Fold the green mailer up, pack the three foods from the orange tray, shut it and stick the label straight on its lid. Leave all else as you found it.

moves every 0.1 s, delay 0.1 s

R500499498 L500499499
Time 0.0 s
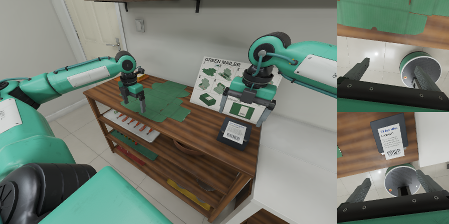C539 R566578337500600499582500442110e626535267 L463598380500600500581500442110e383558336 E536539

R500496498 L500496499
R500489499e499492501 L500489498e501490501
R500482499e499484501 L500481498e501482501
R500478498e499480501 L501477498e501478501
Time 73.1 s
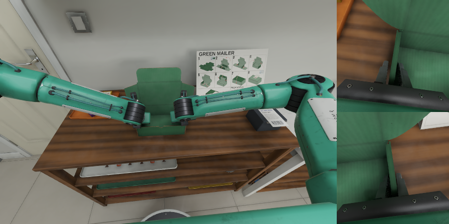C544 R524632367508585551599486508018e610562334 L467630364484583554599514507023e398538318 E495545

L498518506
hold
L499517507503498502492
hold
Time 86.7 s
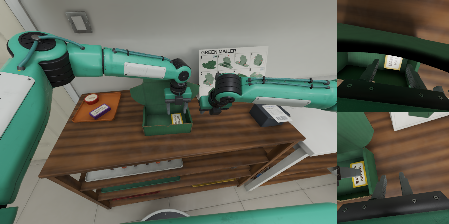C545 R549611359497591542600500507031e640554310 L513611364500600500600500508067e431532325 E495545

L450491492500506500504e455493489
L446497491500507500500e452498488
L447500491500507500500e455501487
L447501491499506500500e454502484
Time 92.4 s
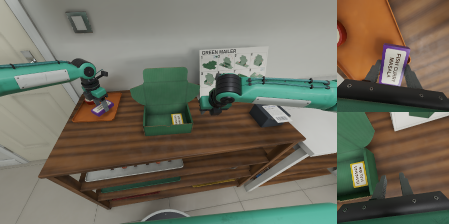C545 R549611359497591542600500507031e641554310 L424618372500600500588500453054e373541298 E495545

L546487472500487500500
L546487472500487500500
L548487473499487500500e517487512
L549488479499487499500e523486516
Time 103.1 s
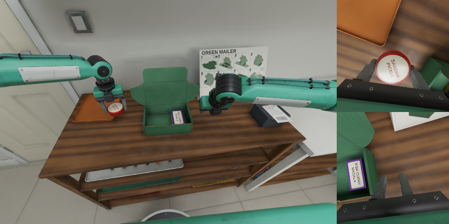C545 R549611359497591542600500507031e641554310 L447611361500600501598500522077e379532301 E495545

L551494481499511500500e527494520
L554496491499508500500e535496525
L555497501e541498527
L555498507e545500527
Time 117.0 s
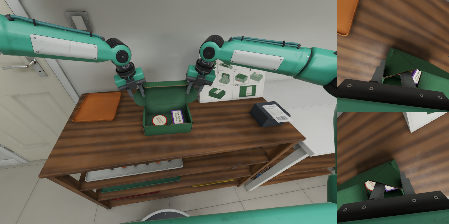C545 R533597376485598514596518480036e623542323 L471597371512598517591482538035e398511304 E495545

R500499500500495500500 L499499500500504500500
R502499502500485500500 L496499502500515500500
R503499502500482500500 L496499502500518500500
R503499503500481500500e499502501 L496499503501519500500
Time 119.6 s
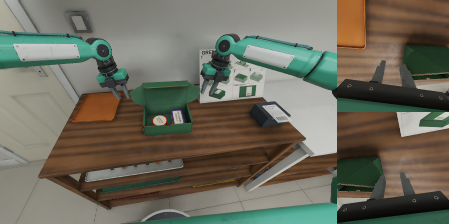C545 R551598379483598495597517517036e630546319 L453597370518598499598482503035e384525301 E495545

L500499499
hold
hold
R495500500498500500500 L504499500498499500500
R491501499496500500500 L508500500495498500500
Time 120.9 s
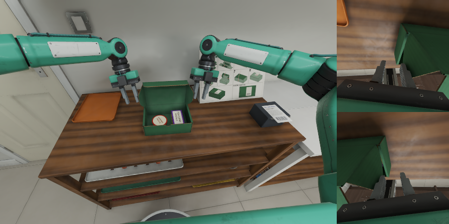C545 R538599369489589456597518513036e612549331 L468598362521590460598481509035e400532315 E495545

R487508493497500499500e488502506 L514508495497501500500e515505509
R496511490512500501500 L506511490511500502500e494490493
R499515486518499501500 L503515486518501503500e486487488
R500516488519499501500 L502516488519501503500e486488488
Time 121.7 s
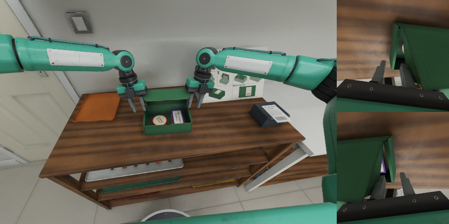C545 R534608363486598487597517519036e624548324 L473607358517598490598483503035e393524309 E495545

R501519496519500500500 L493496491510506503500
R501518497518500500500 L487474488503511502509e489487485
R500513498511500500500 L490467490500515502500e491488487
R500507498 L498472493501518502512e498493494
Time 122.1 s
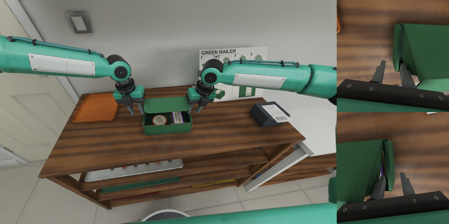C545 R534614361484598514596513523036e630549320 L470602354514599502599487490042e389518303 E495545

L502477496501519502500e501496499
L503477497501519502503e501496499
L503479497501518501500e503496500
L504481497501518501503
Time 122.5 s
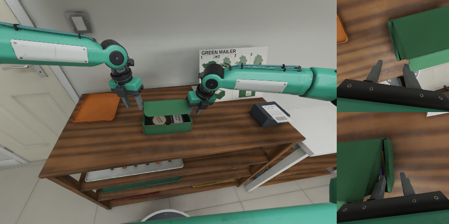C545 R534614361483597515596513523036e630550319 L471593352511599500594489466050e389517302 E495545

L507482497501519502500
L509486498501519502503
L512491499501518502500
L514495500501518502500e514499509
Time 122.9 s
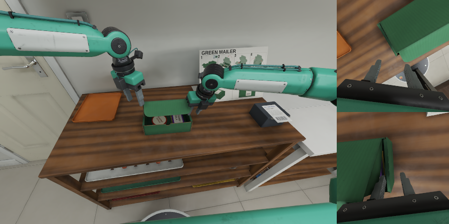C545 R534614361483597515596513523036e630550320 L474586351508600499579492439056e393515304 E495545

L518497501501518501500e517500511
L520500501501518501506e518502512
L520502501501518502500
L520502501501518502500
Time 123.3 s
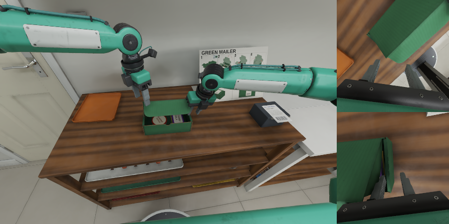C545 R534614361483597515596513523036e630550320 L482585352506600498560495420062e400515308 E495545

L521502502502518501500
L521502502502518501505
L520502502501519501500e521503511
L520501502501518501503
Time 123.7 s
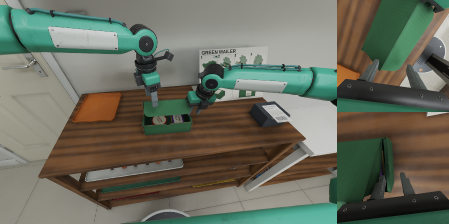C545 R534614361483597515596513523036e630549319 L491586353503600499536498407067e408517313 E495545

L521501502501518502500
L519502501501517502500
L512501501501511501500
hold
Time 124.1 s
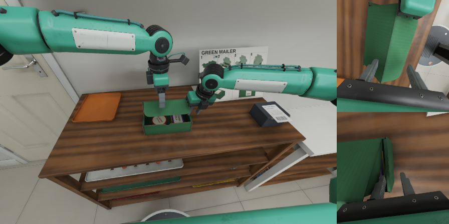C545 R534614361483597515596513524036e630549320 L499587354500600499511499401070e416518317 E495545

L499499499
hold
hold
hold
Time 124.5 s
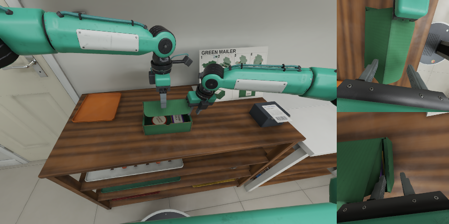C545 R534614361483597515596513524036e630550320 L500587354500600500510500401070e416518317 E495545

L497516503
R502499498500500500500 L495531506500499499500e499516507
R514487493505501500500 L496531507
R528475488509501500500 L498521506
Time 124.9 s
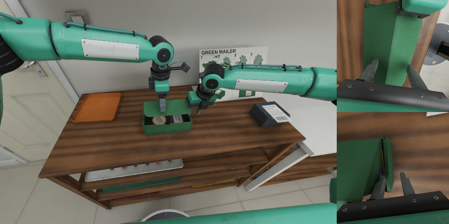C545 R537613360484597517596512523036e633549316 L499596356501600499511499401070e416523318 E495545

R532475484510494499500e533494468 L500517504
R530485484508487498503e529497469 L499518505
R528491486507483497500 L498520508
R527492487507482496500 L498518509500500500500
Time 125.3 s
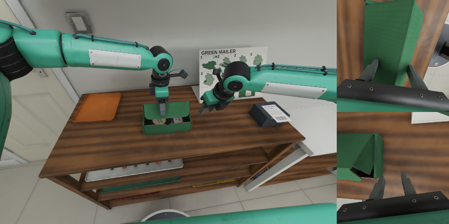C545 R550605355482594527592507539039e646548303 L498604360500600500511500401070e416527321 E495545

R527492485507482496500 L498514505
R528491484507483496500 L498511501
R527491485507483496500 L499510496
R526492487507483496504 L499509492
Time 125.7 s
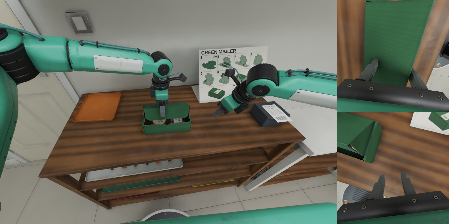C545 R562602349479592532579496562039e656551288 L498608361500600501511501401070e416530322 E495545

R527492487507482496500 L499509491
R527491485507482497500 L499509491499500500505
R527491484507483497500 L499511490e503504502
R526491485507483496500 L500514489497500500510e502505502
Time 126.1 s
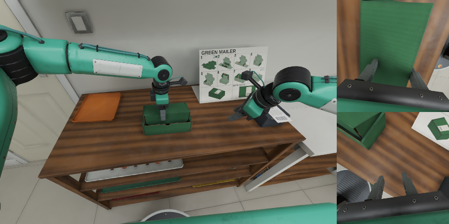C545 R574598343474590536560486579043e664556269 L498611358500600502511502401077e416530322 E495545

R526491486507482496500 L500513491
R527492485507482496504 L499511493
R527492484508483496500 L499508494
R527492485508483496500 L499505495
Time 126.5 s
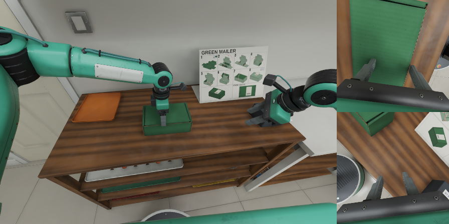C545 R586595337469587538536474589047e668561250 L498615356500600501511501401082e416531322 E495545

R528493487509483496500 L499503496
R530495489510484496500e499519459 L499500497499500500503
R530497491512486497500 L499486497
R531499493513486497504 L499473498
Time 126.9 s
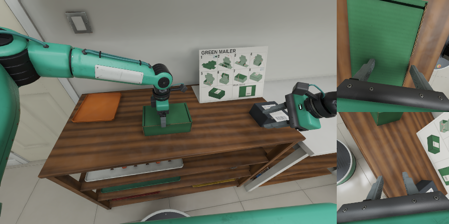C545 R598593333463583543514459590047e667568232 L498613355500600500511501401085e416530322 E495545

R532501494515487497500 L499476499
R532504496516489497500 L499490499
R532507500516491498500e489519467
R530508503517493499500e488521471
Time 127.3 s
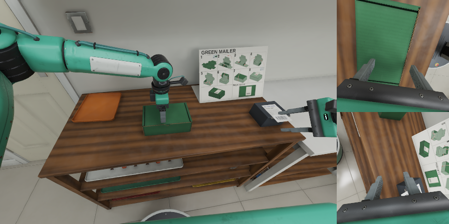C545 R613595332458573554498440580051e663576215 L498607355500600500511500401085e415528321 E495545

R529510505518494499500e488521473
R529511505519496500503e487522478
R528512507519497501500e487526482
R527513508519498501500e486530488
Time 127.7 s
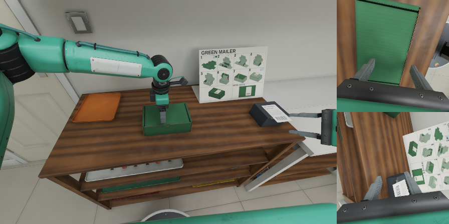C545 R625600335453556568493420560054e658586205 L498608355500600500511500401085e415528321 E495545

R526513509520499501500
R527513509520499502500
R527514509519498502500
R525513508518499502503
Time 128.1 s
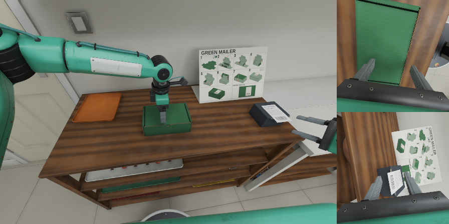C545 R637606339450533580495406535054e650603204 L498608355500600500511500401085e415528321 E495545

R515507505511500501500
R504501501504500500500
hold
hold
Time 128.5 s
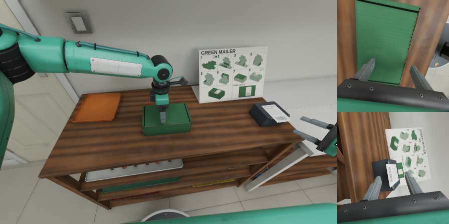C545 R641608341449524583496403525057e647611206 L498608355500600500511500401085e415528321 E495545

hold
R499499499
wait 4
R499498499
hold
hold
hold
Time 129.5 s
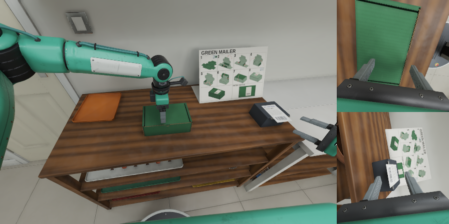C545 R641608341449524583496403526057e647610206 L498608355500600500511500401085e415528321 E495545

R498505506503500500484 L495495506500500500478
R497511513505500500469 L491491514500500500460e498497498
R496514516506500501500 L489490518500499500460
R496512516505500501491 L489490518500500500460
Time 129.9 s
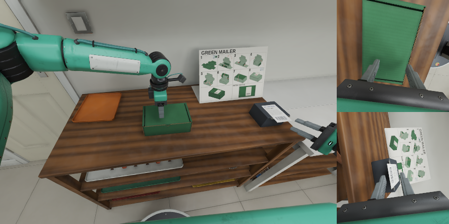C545 R640612345449519584497402520026e645615210 L495605360500600500512500401045e414527320 E495545

R497508515503500500500 L489490517500500500476
R497503515 L488490517501500500467
R497500515 L488490517501499500500
R497500513 L490491516
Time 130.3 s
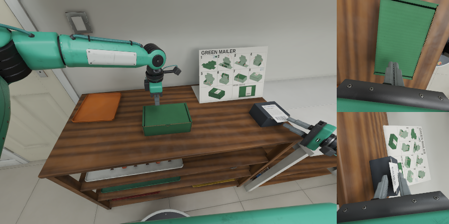C545 R639615351449516584497402517025e645618214 L491602367500600500511500401000e413528320 E495545

R498499508 L494494510
R499499502500500500497
hold
R499499499500500500479
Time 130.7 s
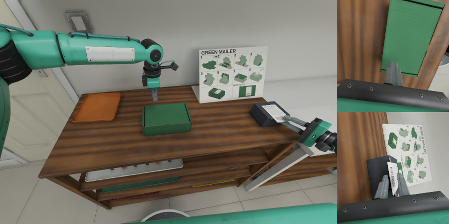C545 R639615354449516584497402517022e647617218 L489600371500600500512500401000e413528320 E495545

hold
hold
hold
hold
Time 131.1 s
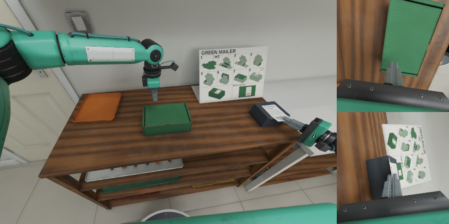C545 R639615355449516584497401517000e647618218 L489600371500600500512500401000e413528320 E495545

hold
R499499499500500500500
R499490500502500501500
R499479502505500501500
R499467504509500501500
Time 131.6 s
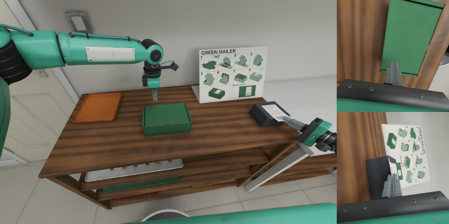C545 R639612355448514585498401515000e646618219 L489600371500600500512500401000e413528320 E495545

R499461503512500502500
R498473501509500502500
hold
L499499499
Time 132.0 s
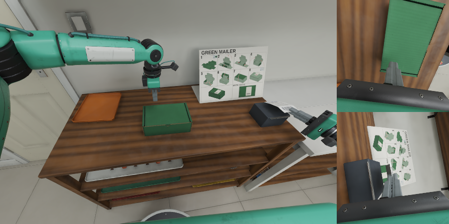C545 R639601356448502586500400502000e644622221 L489600371500600500512500401000e413528320 E495545

R500499499
R496498500499500500500
R478495504495500499500
R458493509490499499500
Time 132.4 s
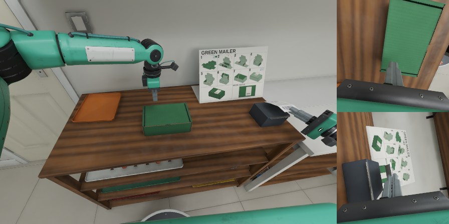C545 R637601357448503586500400503000e646620221 L489600371500600500512500401000e413528320 E495545

R447491511487499499500
R448491511487499499500
R448492510487499499500
R448492510487499500500
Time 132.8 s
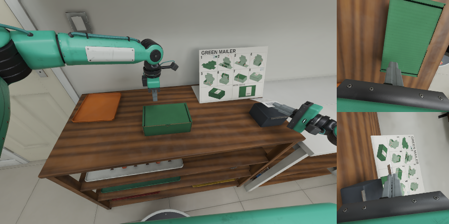C545 R616598362447519583498402521000e660596226 L489600371500600500512500401000e413528320 E495545

R447491510487498500500
R447491510487498499500
R448491510487499499500
R448491509488499500500
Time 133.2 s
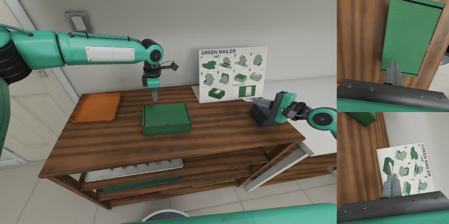C545 R593595366446535576496408539000e668569244 L489600371500600500512500401000e413528320 E495545

R447492508489499500500
R446494506491500500500e493469555
R445496503494500500500e489478552
R445499500
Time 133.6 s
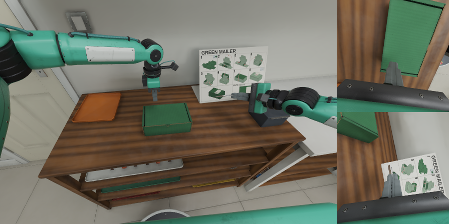C545 R571592369445546570495415552000e665556267 L489600371500600500512500401000e413528320 E495545

R447502497502501500500
R447505493506502500500
R449507489510502500500
R450509487514502501500
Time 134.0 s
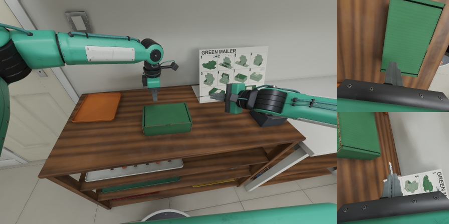C545 R548594367446543572496413549000e658556286 L490600371500600500512500401000e413528320 E495545

R451510484517502501500
R452511483518502501500e468534547
R452511482519502500500e461537548
R452511481519502500500e456542545
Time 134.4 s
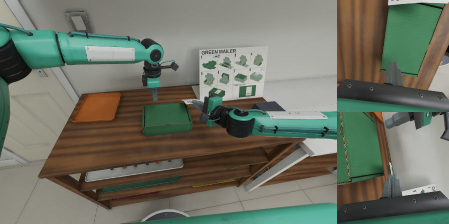C545 R527600361448524582498404527000e644570305 L490600370500600500512500401000e413528320 E495545

R451511480519503501500e449546543
R455510482518503501500e448544535
R472506488512501500500
hold
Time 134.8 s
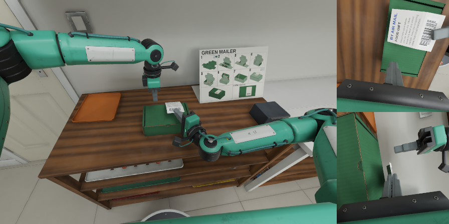C545 R508604353451501587500400502000e625587319 L490600370500600500512500401000e413528320 E495545

hold
hold
hold
hold
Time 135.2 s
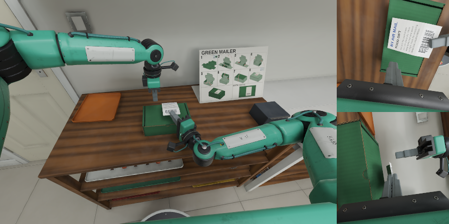C545 R508605353451500587500400500000e625587319 L490600370500600500512500401000e413528320 E495545

hold
hold
hold
R499506502
R498513504 L502500500
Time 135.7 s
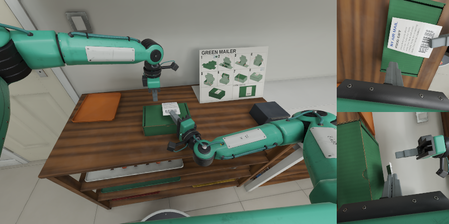C545 R508605353451500587500400500000e625587319 L490600370500600500512500401000e413528320 E495545

R498515502498500500500 L514506504e516504506
R499513499496500500500 L527513507e529509511
R500510498495500499500 L536520507e536515514
R500509497496500499500 L537524505e536518513
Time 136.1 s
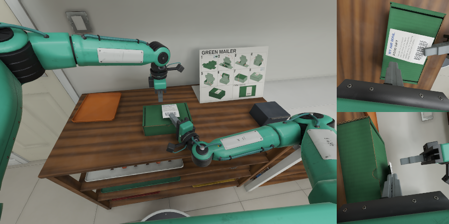C545 R507611354451504587499400505000e625589319 L500605373500600500512500401000e423531324 E495545

R500505497498500500500 L523523502e524516509
R499502498499500500500 L508520500e510513505
R499499499 L499516499500500499500e502510503
R499499499500500500512 L498511499
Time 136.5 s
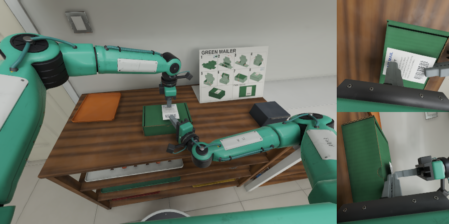C545 R507613353451506587499400507000e625590319 L506614374500600500512500401000e429536326 E495545

R499498499500500500500 L499505499
R499497499 L499504499
R499500499
R501500497
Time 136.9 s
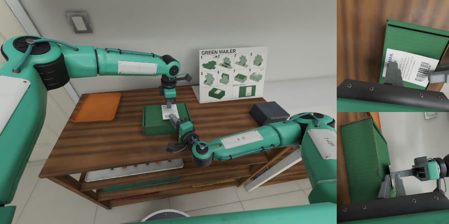C545 R507611354451506587499400507012e625589319 L506615374500600500512500401000e429537327 E495545

R506500486e505500496
R513499476500499500505e513499490 L499502499500500500516
R520498480500493500500e529488479 L499494497
R524495490501487501506 L500485494501500500524
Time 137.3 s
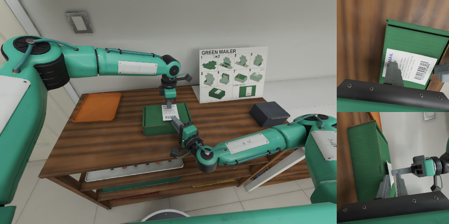C545 R513611347447506585499400507017e631587314 L506614374500600500512500401016e429536326 E495545

R527492496501484501500 L501484484503500500500
R530491497500483501512 L502490474504500501508
R534486501499484501500 L502496470505500501500
R538483505498486501513 L502498472505500500500e496486495
